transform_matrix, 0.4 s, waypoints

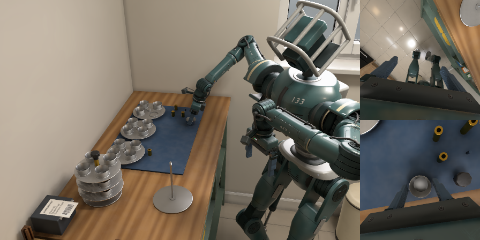R 231 -548 38, 25 -22 -94, -64 -77 1, 64. L 329 126 235, 0 0 -100, 0 -100 0, 110. Base. Camera 1014 917 1021, -38 -77 -51, -89 46 -4
right matrix: 0.729 -0.639 0.246 0.231 -0.601 -0.769 -0.218 -0.548 0.328 0.011 -0.945 0.038; gripper: 0.064
left matrix: 1.000 0.000 0.000 0.329 0.000 -1.000 -0.001 0.126 0.000 0.001 -1.000 0.235; gripper: 0.110
base: 0.000 0.000 0.000

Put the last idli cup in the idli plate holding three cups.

right matrix: 0.730 -0.639 0.244 0.230 -0.598 -0.769 -0.226 -0.548 0.332 0.019 -0.943 0.037; gripper: 0.043
left matrix: 1.000 0.000 -0.001 0.329 0.000 -1.000 -0.001 0.126 -0.001 0.001 -1.000 0.235
